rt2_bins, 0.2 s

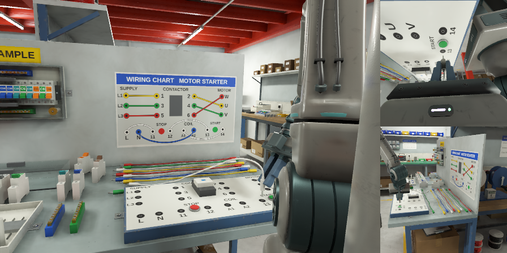R 288 -130 78, 5 57 -82, -99 10 1, 11. Base. Camera -118 289 292, 88 -45 -14, -45 -89 2

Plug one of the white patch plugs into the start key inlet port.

0 128 127 127 128 128 128 255 128 128 128
